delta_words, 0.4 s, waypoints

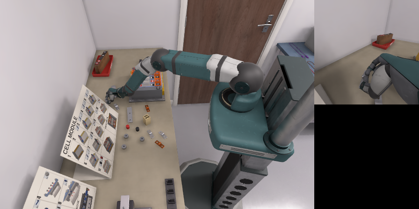R -343 913 866, -58 78 -21, -34 0 94, 0, tips 17 35 106, 19 56 108, 6 44 63. Base. Camera 936, -1 74 67, 100 1 0

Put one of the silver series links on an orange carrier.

R right 24 up 66 away 25 cw 3t501505498i501495498m500500500 B500500500
